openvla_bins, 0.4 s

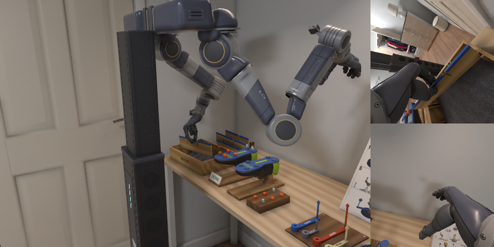R 525 -164 1109, 0 63 78, 89 -35 28, 96, tips 15 -12 123, 21 106 124, 4 106 125, -13 107 122, -28 104 102. L 44 92 1689, 23 96 -14, 85 -13 51, 0, tips 15 -38 124, 23 -54 126, 6 -53 125, -10 -43 56, -22 -42 50. Base. Camera 664, -4 -96 -26

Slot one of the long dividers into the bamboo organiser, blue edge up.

128 128 128 128 128 128 255 128 128 128 128 128 128 128 128 128 128 128 128 128 128 128 128 132 129 128 128 128 0 128 128 128 128 128 128 128 128 128 128 128 128 128 128 128 128 128 128
